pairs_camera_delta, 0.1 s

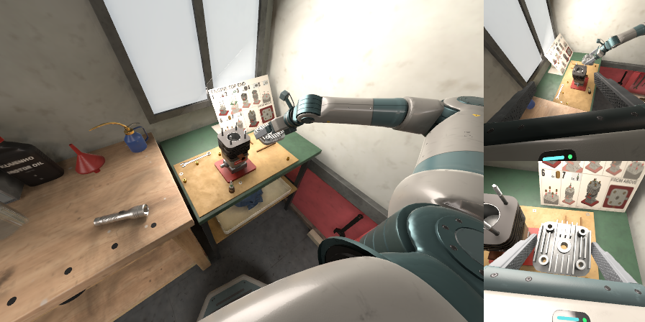R 125 -133 741, -32 10 94, 87 -36 33, 118. L -363 -173 152, 45 -17 88, 85 40 -36, 128. Base. Head -24 47. Camera 644, 0 -68 -73

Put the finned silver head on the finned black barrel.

R: position x=-20 y=-45 z=-58 rotation rx=-0.1 ry=-0.8 rz=-0.8 grip=-18 | L: position x=+0 y=+0 z=-1 rotation rx=+0.1 ry=+0.0 rz=+0.0 | base forward=+0 left=+0 turn_left=+0.0
